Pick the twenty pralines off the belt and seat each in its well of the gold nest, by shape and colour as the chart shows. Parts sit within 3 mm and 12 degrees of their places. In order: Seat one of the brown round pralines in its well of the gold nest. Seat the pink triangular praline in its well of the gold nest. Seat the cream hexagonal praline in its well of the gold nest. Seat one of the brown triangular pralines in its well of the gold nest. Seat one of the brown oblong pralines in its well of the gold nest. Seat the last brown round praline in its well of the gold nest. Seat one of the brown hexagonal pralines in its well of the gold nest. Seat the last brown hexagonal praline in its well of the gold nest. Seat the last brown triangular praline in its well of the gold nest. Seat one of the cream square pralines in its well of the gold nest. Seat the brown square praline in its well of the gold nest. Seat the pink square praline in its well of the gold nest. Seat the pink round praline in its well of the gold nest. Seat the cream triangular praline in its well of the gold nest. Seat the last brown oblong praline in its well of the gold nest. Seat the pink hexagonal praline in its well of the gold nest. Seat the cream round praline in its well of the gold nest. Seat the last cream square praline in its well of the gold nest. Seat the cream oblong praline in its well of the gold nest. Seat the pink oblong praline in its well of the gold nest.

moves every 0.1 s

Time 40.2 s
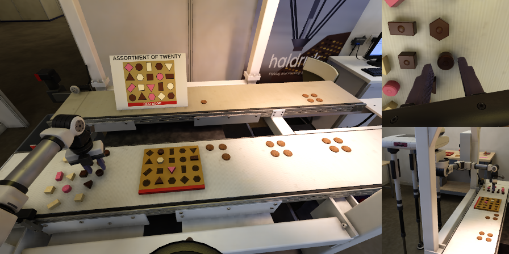C543 R407645345500600500594500533038e407587255 E496542

R501512500
R501511500
R500507500
hold
hold
R500500500500500500486
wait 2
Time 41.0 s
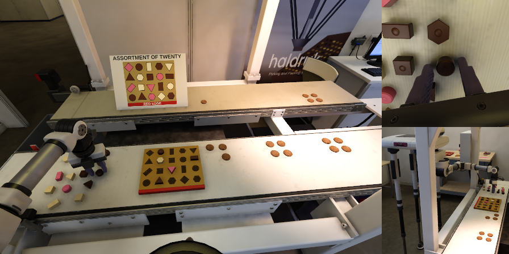C543 R407649345500600500594500533038e408589255 E496542

hold
hold
hold
R500498500
R500489500500500500497
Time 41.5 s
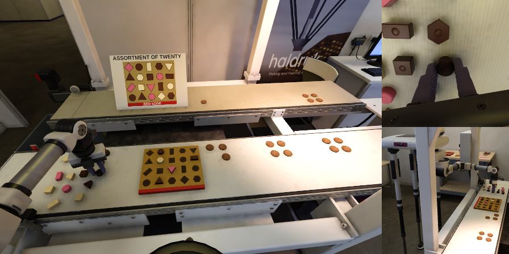C543 R407649345500600500594500533026e408589255 E496542

R502480500500500500497
R509478498e499492497
R518481496e499494495
R530487493e499496493
R540490491e500499495
